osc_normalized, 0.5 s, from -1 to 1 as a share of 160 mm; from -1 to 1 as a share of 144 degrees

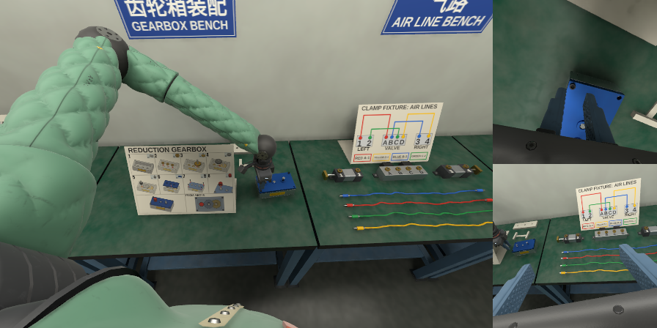R 421 -582 1372, 77 40 -50, 46 -89 1, 110. L 636 100 925, 0 0 -100, 88 47 1, 24. Base. Head 16 47. Camera 137 18 1592, 65 19 -74, 28 -96 0

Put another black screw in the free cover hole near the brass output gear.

[-0.001, -0.004, -0.001, 0.000, 0.000, 0.000, -1.00, 0.205, 0.424, 0.477, -0.001, 0.003, 0.015, 0.57, 0.000, 0.000, 0.000, 0.000, 0.000]
